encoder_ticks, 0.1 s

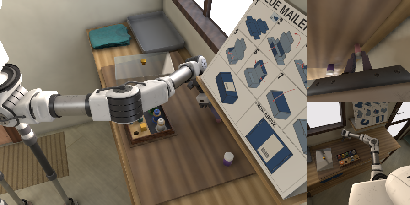R joints 13 99 -109 73 -108 76 -83, 918 170 57, 45 -27 -85, 52 85 1, 18. Torso joints 603. Base. Camera 700 -580 877, -3 70 -71, 100 2 -3
2190,3179,808,2875,824,2911,1100,18,603,0,0,2048

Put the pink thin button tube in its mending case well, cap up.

2195,3184,811,2883,826,2914,1102,14,603,0,0,2048
